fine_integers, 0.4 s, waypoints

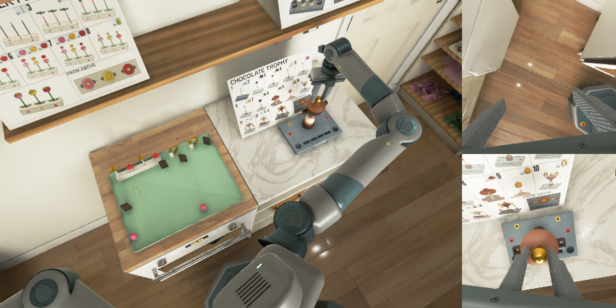R 213 -820 1096, 0 0 -100, -77 -63 0, 36. L 560 554 1072, 0 0 -100, 0 -100 0, 128. Base. Camera 119 8 2063, 25 -38 -89, -85 -52 -2
21319,-82028,109568,-28364,13447,67,3583,55966,55360,107154,-31402,10,32,12800,0,0,0

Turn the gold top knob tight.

21322,-82026,109498,-28396,13469,-20,2815,55952,55360,107161,-31412,10,15,12800,6,1,1
